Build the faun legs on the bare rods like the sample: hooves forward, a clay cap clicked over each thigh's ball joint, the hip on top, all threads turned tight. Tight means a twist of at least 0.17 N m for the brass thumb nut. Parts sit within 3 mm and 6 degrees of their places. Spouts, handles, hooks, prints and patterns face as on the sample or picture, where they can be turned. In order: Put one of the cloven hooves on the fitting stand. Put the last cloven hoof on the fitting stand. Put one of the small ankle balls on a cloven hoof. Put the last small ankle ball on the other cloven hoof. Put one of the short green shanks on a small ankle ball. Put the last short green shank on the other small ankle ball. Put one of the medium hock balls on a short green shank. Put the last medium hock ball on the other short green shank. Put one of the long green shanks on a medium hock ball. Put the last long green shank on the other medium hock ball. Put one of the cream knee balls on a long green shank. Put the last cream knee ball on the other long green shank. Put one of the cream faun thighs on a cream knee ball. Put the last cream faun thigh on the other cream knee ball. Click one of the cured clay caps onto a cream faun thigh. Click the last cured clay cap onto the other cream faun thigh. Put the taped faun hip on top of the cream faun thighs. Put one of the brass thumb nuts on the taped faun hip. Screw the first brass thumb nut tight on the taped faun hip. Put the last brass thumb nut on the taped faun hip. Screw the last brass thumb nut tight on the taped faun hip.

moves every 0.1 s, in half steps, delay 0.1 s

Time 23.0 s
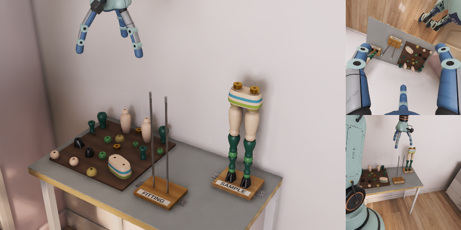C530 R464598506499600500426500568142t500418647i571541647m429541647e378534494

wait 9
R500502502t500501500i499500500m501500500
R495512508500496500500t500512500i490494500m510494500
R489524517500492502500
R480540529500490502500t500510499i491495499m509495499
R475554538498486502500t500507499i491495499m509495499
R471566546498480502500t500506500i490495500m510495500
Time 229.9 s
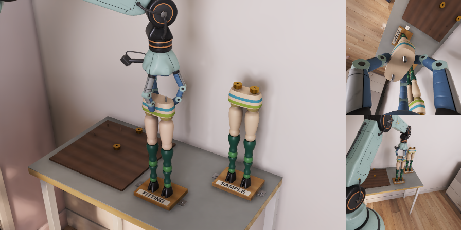C530 R491644518498600500559501581052t500459647i525516645m474517645e410555502

Rt500492500i513506501m489505501
Ri513506501m488505501
Rt500499500i509505501m492504501
Rt500503499
hold
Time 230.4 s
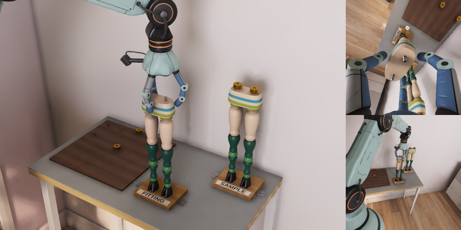C530 R491644518498600500559501581074t500453647i538522647m462522646e410555502

hold
hold
R500488500
R500470500
R498444500
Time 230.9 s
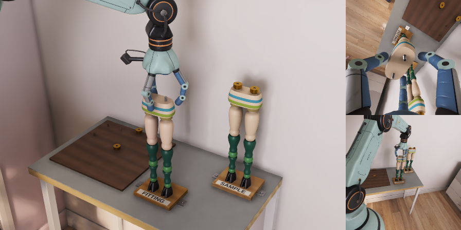C530 R491640518498600500559501581073t500455646i539523647m462522647e409555502

R492432503500496500500
R467474520500486500500
R443530536500474500500t500506500i495497500m505497500
R437562548500468500500t500512500i490494500m510494500
R443574550500468500500t500512500i490494500m510494500
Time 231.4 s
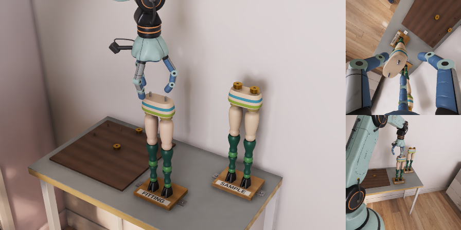C530 R480639525499600500544500590063t500461646i534520647m466520647e402549504

R454582553500468500500t500511500i489494500m511494500
R464582556500470500500t500508501i493495500
R470586560500470500500t500504499i494496498m506497498
R476586561500468500500t500504500i496497500m504498500
R478586561502468500500t500505498i494497498m506496498
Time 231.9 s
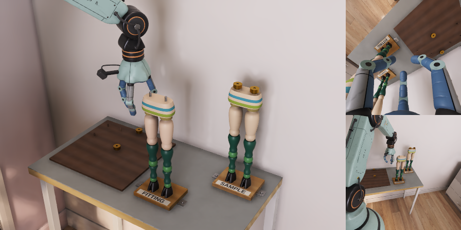C530 R471663541499600499515501599036t500473646i523513646m478513646e404554513

R478584563502470500500t500510497i487493495m512493495
R474582564502470498500t500501500i498499500m502499500
R468576564502470498500t500505499i494496498m506497498
R460574565500468500500t500496502i506503503m494503503
R456570565500468500500
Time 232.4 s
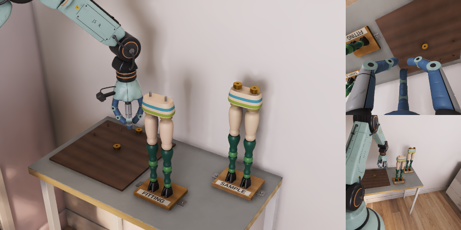C530 R463685559499600499486500599021t500480645i515509644m485509644e408565525

R452572563502468498500
R454572557502470498500
R463574546500472500500
R474572530500474500500
R485556517502482500500
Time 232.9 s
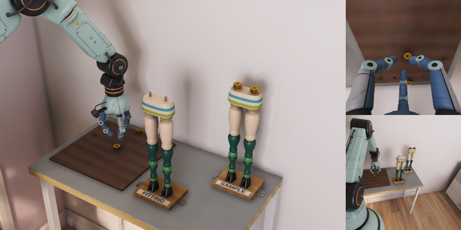C530 R452705572500600499458501591031t500476646i521512646m479512646e408577537

R493534508502490500500
R498516502
hold
hold
R500512500
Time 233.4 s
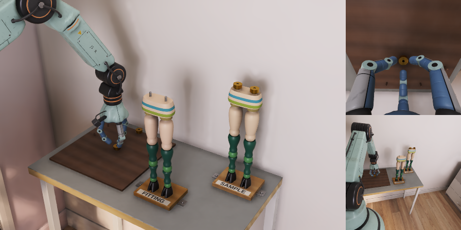C530 R451710574500600500454500589031t500476646i521512646m479512646e409580539

R500522500
R500524500
R500520500
R500512500
hold
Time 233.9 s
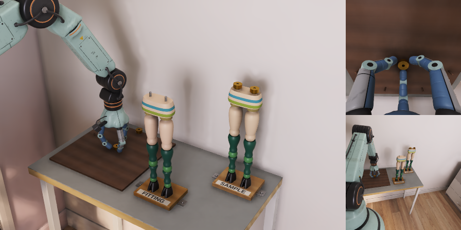C530 R451715574499600500454500589031t500476646i521512646m479512646e410584540

hold
R500500500t500504500i496498500m504498500
hold
Rt500504500i496498500m504498500
Rt500504500i496498500m504498500
Rt500504500i496498500m504498500
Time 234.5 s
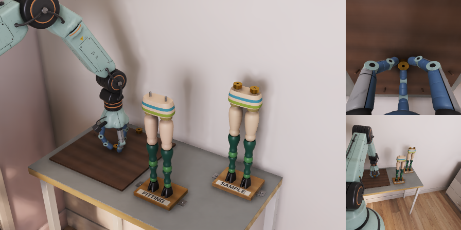C530 R451715574500600500454500589022t500481646i516509647m483510647e410584540

Rt500499500i498499500m500501500
Rt500504498i494496497m506497497
Rt500509495i488493493m512493493
hold
Rm510494495
Rt500508497
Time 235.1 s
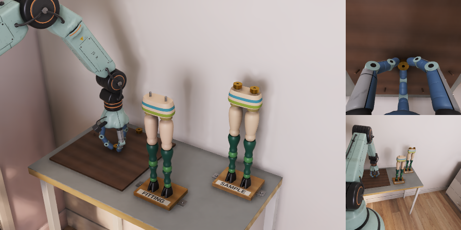C530 R451715574500600500454500589019t500482646i515508646m485508646e410584540

hold
hold
R500486500
R502470498498498500500
R507444488498494500500
